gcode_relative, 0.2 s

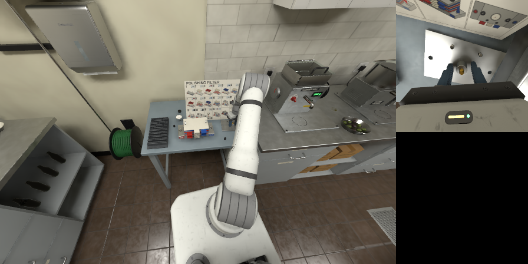R 615 -294 870, 0 0 -100, 13 -99 0, 40. Base. Camera -2 132 1620, 62 -15 -77, -23 -97 0

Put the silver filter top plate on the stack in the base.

G91 G1 X0.0 Y0.0 Z0.0 A0.0 B0.0 C0.0 S0.0
